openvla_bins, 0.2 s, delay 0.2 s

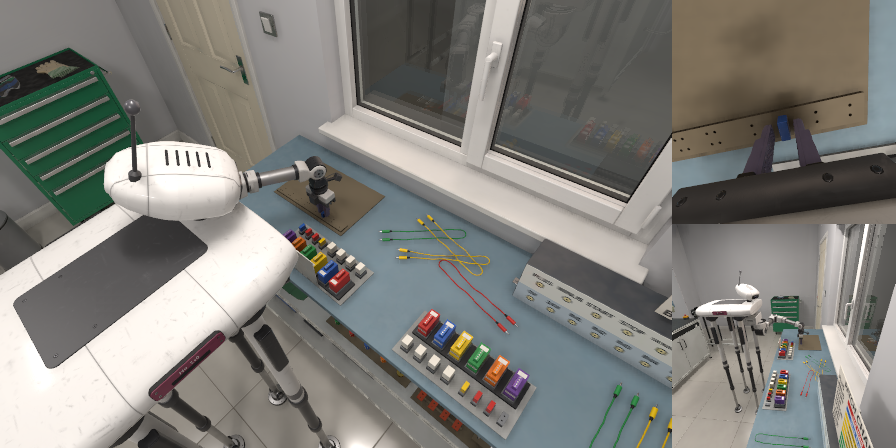R -48 -50 1506, 11 65 75, 72 47 -51, 26. Base. Camera 1127, -10 -66 -75

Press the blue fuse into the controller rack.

128 129 129 128 128 128 0 128 128 128
